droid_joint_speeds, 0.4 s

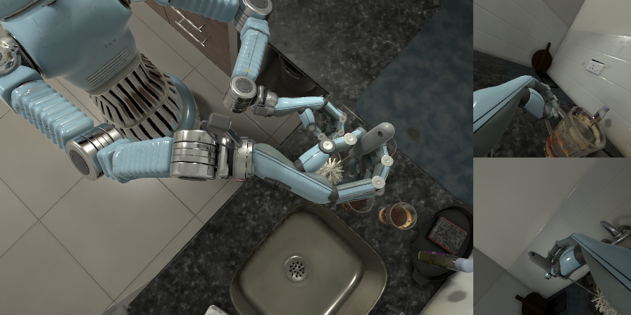R joints 105 14 -17 51 50 -42 87, 739 197 1339, -3 100 -1, 100 3 3, 14, tips 17 73 127, 26 104 128, 7 103 127, -11 103 122, -28 98 106. L joints 55 53 -32 110 -4 -94 143, 697 289 1008, 89 -26 -38, -29 -96 0, 3, tips 15 -79 125, 24 -95 127, 6 -101 127, -11 -91 121, -28 -97 106. Torso joints 283. Camera 696 0 1790, -14 11 -98, 67 75 -1

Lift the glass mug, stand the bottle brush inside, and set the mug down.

[0.07, -0.25, 0.07, -0.26, -0.16, 0.37, 0.21, 1.00, 0.000, 0.000, 0.000, 0.000, 0.000, 0.000, 0.000, 0.000, 0.000, 0.000, 0.000, 0.000, 0.000, 0.000, 0.000, 0.00, 0.00, 0.00, 0.00, 0.00, 0.00, 0.00, 1.00, 0.000, 0.000, 0.000, 0.000, 0.000, 0.000, 0.000, 0.000, 0.000, 0.000, 0.000, 0.000, 0.000, 0.000, 0.000, 0.000]
